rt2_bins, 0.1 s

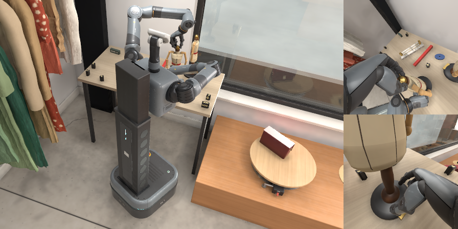R 453 156 30, 19 52 -83, 90 -42 -6, 42, tips 19 6 124, 27 84 124, 6 44 74, -13 41 66. L 465 188 352, 5 -20 -98, 25 -95 21, 19, tips 17 -27 124, 25 -62 125, 6 -64 125, -13 -42 56. Base. Camera -967 -1008 1428, 56 47 -68, 69 -72 8

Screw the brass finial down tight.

0 128 128 128 128 128 128 145 128 128 128 128 128 128 128 128 128 128 128 128 128 128 128 128 128 121 242 128 128 128 128 128 128 128 128 128 128 128 128 128 128 128
